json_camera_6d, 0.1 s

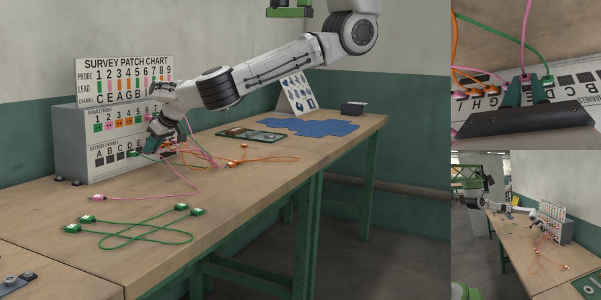R -256 -4 1531, -51 71 48, -51 20 -83, 24. Base. Camera 449, 2 -97 -24
{"arm": {"position": [-0.256, -0.004, 1.531], "rotation": [0.693, 0.670, -0.266, -0.514, 0.200, -0.834], "gripper": 0.024}, "base": [0.000, 0.000, 0.000]}

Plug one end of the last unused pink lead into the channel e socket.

{"arm": {"position": [-0.257, -0.004, 1.531], "rotation": [0.692, 0.671, -0.266, -0.515, 0.200, -0.834], "gripper": 0.014}, "base": [0.000, 0.000, 0.000]}
